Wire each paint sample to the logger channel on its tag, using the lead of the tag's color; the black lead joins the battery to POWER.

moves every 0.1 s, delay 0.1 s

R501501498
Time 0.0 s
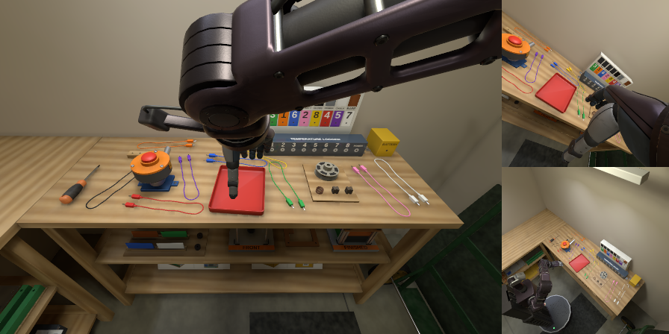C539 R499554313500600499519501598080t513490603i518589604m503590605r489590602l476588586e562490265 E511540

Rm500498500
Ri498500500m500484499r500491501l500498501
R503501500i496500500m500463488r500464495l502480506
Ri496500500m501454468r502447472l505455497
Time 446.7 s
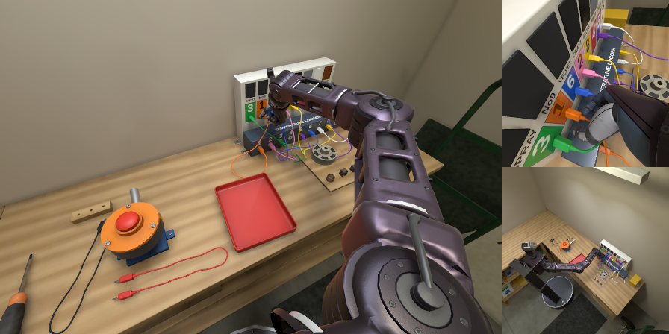C546 R515600410438570534578550539014t513521605i513558605m505536562r492533555l482533547e560552328 E463546

Rt500501500i500499500l500500501
Rl500500501
R505493495i500499500
R513486490l501500501
R519482481
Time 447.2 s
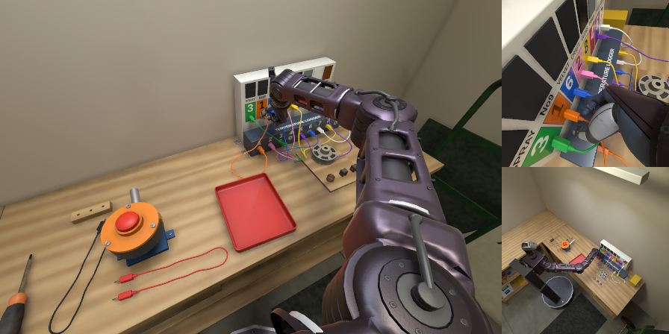C546 R517599408438570534578550539013t513522605i513558605m505537562r492533555l482533549e561552327 E463546

R522484472
R522488463l500499501
R522492457
R519494459
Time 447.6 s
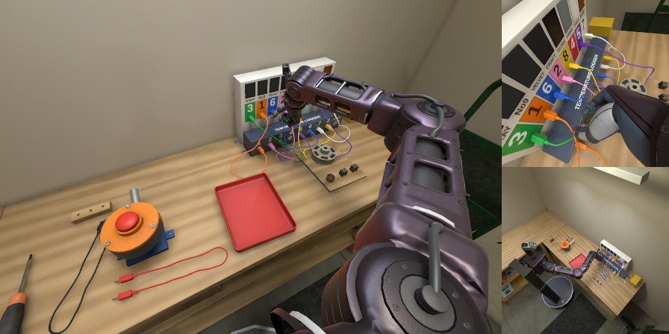C546 R525593397438570535578550539013t513522605i513558605m505537562r492533555l482533550e574550320 E463546

R515495467
R508497479
R502499491
hold
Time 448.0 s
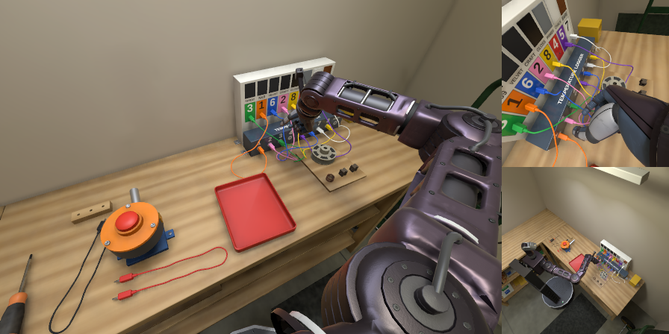C546 R531592385438570535578550539013t513522605i513558605m505537562r492533555l482532550e585550311 E463546

hold
hold
B499501500
B496507500
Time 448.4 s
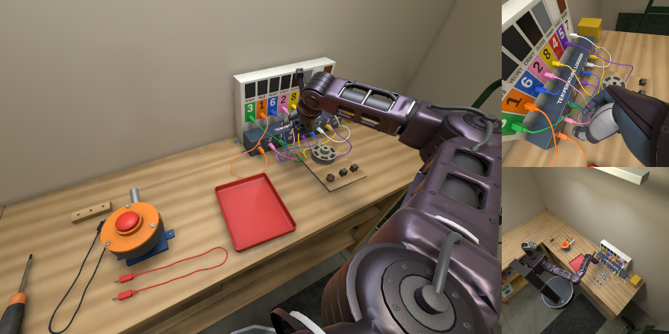C546 R531592385438570534578550539013t513522605i513558605m505537562r492533555l482532550e585550311 E463546

B489517500
B482527501
B476536501
B472543501
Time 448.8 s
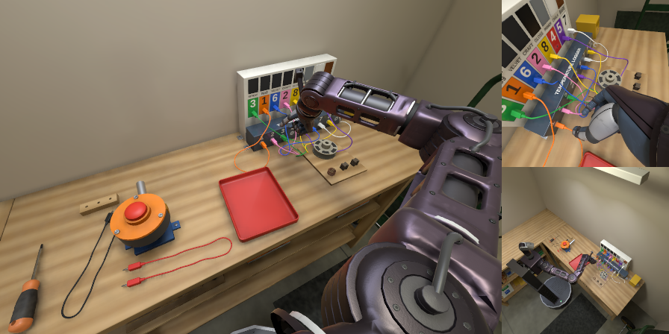C546 R530592384438570534577550539013t513522605i513558605m505537562r492533555l482532550e586550312 E463546

B469548501
B466551501
R500500499 B465552501
B466552501
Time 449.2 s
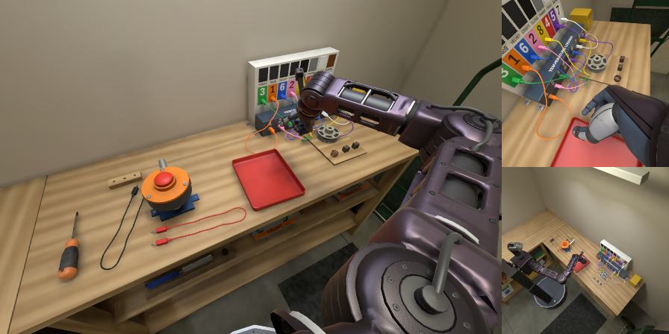C546 R531592385438570534578550539013t513522605i513558605m505537562r492533555l482532550e587550314 E463546

B468549501
B471544501
B476537501
B481529501
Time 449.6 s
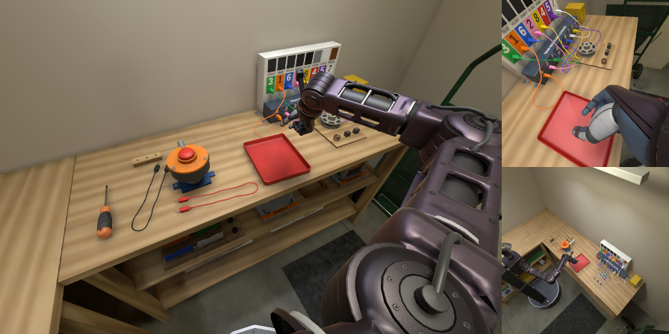C546 R531592386438570534578550539013t513522605i513558605m505537562r492533555l482532550e587550314 E463546

B487520500
B494509500
hold
hold
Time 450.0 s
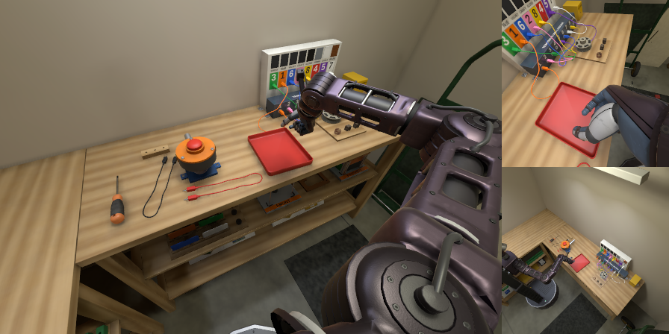C546 R531592386438570535578550539013t513522605i513558605m505537562r492533555l482532550e586550312 E463546

hold
hold
hold
hold
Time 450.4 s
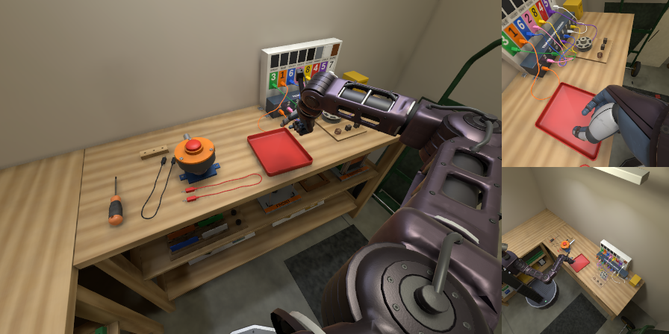C546 R531592385438570534578550539013t513522605i513558605m505537562r492533555l482532550e585550311 E463546

hold
R486501492501495498500
R472502484503489496500
R460505477504482494500
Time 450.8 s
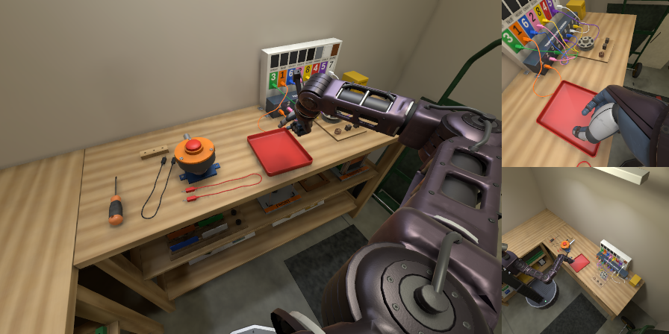C546 R527592383437571532576548543013t513522605i513558605m505537562r492533555l482532550e585550311 E463546

R454509474505478493500
R452513472507475492500
R453516473508474492500
R454516473508474494500
